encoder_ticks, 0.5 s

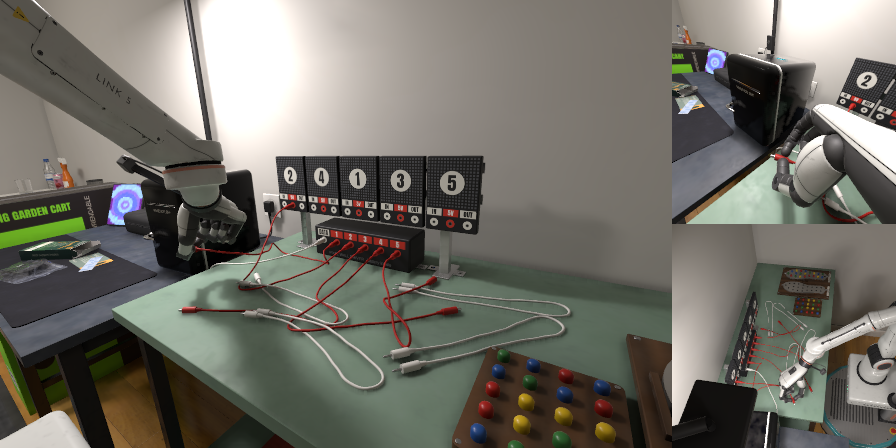R joints -15 -7 134 -98 -37 128, 473 272 858, -12 46 -88, 88 45 12, 0, tips 25 53 154, 26 79 157, 9 64 89, -15 60 80, -32 59 72. Torso joints 328. Base. Camera 125 -385 1097, 77 58 -28, 59 -81 -6
1878,1966,3573,928,1631,3501,0,25,53,154,26,79,157,9,64,89,-15,60,80,-32,59,72,328,0,0,2048

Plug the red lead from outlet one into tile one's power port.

1851,1862,3642,998,1992,3479,0,26,60,151,28,71,152,9,64,89,-15,61,79,-31,60,72,328,0,0,2048
